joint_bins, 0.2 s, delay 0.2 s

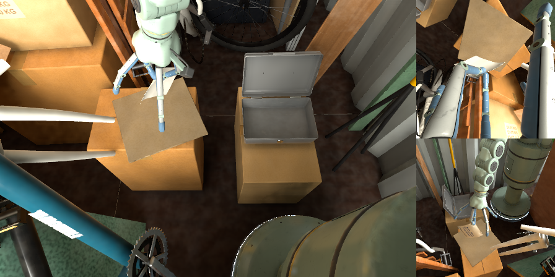R joints -31 22 -8 18 21 7 -53, 494 423 642, 21 26 -94, 10 95 28, 63, tips 0 -9 192, 137 -45 167, 61 83 191, -1 1 187, -112 -36 184. Torso joints 12. Camera 56 262 1162, 45 4 -89, 1 -100 -4

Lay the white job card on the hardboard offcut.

127 131 126 128 105 127 151 67 128 128 128 128 128 128 128 128 128 128 128 128 128 128 128 128
